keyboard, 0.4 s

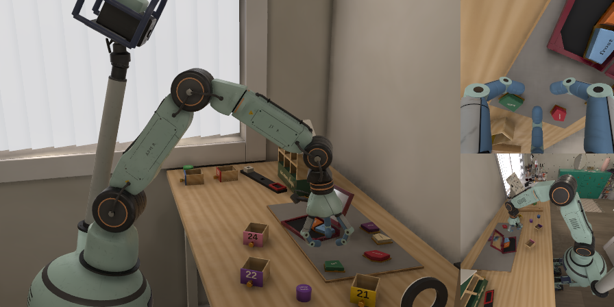R 253 663 1250, 15 99 -1, 93 -14 34, 45, tips 0 -30 132, 26 15 133, -27 15 133. Base. Camera 1467, 0 31 95, 100 1 0

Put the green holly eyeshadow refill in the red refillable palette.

> d7 r1 s41 i4 e37 j3
